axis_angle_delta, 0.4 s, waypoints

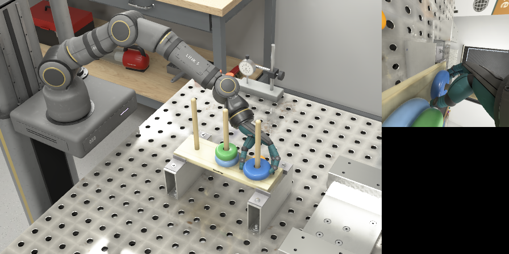R 696 10 134, 20 -68 -71, 96 28 0, 64, tips 13 2 105, 18 79 106, 3 77 105. Base. Camera 1154 -917 1114, -45 63 -63, 84 53 -6

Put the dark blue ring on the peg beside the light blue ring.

position: 0.0 0.0 0.6; gripper: 7.0; thumb: 0.0 -0.2 0.0; index: 0.0 0.4 0.0; middle: 0.0 0.3 0.0
base: 0.0 0.0 0.0
